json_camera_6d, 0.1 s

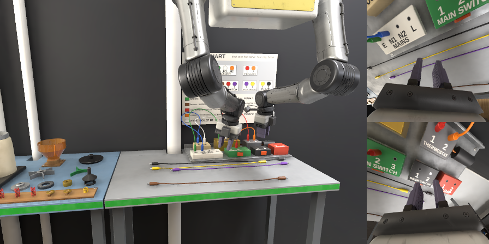R 373 54 1095, 5 92 40, 69 -32 65, 26. L 177 98 986, -12 92 37, 87 27 -41, 26. Base. Camera 368, 0 -98 -19
{"right": {"position": [0.373, 0.054, 1.095], "rotation": [-0.718, -0.244, 0.652, 0.694, -0.316, 0.647], "gripper": 0.026}, "left": {"position": [0.177, 0.098, 0.986], "rotation": [0.478, -0.273, 0.835, 0.871, 0.273, -0.409], "gripper": 0.026}, "base": [0.000, 0.000, 0.000]}

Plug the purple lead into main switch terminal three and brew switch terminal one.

{"right": {"position": [0.380, 0.058, 1.074], "rotation": [-0.776, -0.088, 0.624, 0.607, -0.370, 0.703], "gripper": 0.026}, "left": {"position": [0.153, 0.095, 0.973], "rotation": [0.557, -0.129, 0.821, 0.804, 0.330, -0.494], "gripper": 0.026}, "base": [0.000, 0.000, 0.000]}
